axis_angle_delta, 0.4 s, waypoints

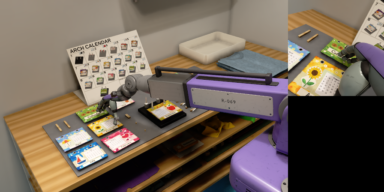R 761 229 56, 1 36 -93, 100 5 4, 93, tips 15 -16 118, 21 110 115, 4 111 120, -12 112 116, -28 107 94. Base. Camera -208 730 785, 69 -51 -51, -62 -78 -6

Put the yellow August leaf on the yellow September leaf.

position: -0.3 -0.3 -3.6; rotation: -0.14 0.07 -0.99 0.5; thumb: 0.0 0.0 0.0; index: 0.0 0.1 0.0; middle: 0.0 0.0 0.0; ring: 0.0 0.0 0.0; little: 0.0 -0.1 0.0
base: 0.0 0.0 0.0
